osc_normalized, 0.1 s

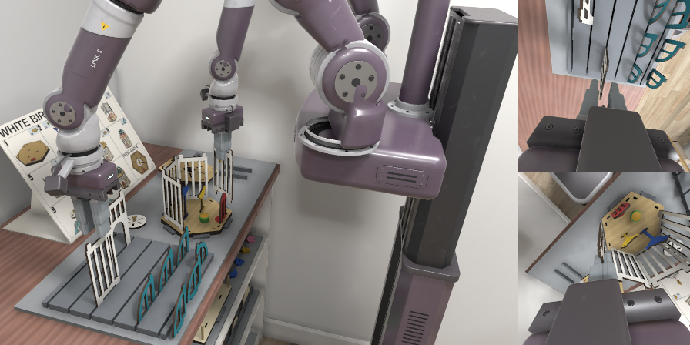R 357 -75 169, 0 0 -100, 50 86 0, 3. L 457 313 179, -3 -1 -100, -100 0 3, 20. Base. Camera 29 847 625, 22 -86 -46, -96 -27 4

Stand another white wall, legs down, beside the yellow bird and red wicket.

[0.010, 0.017, -0.014, 0.000, 0.000, 0.000, 1.00, -0.002, 0.000, 0.001, 0.000, 0.000, 0.000, 0.57, 0.000, 0.000, 0.000]
